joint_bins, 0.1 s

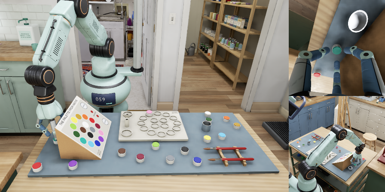R joints 16 36 92 7 45 -107, 513 -139 58, 1 5 -100, 7 100 5, 44, tips 0 -30 146, 26 15 146, -26 15 147. Torso joints 285. Base. Camera 1221 167 591, -89 7 -45, 6 100 3

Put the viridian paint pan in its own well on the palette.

128 128 128 128 128 128 78 128 128 128 128 128 128 128 128 128 128 128 128 128
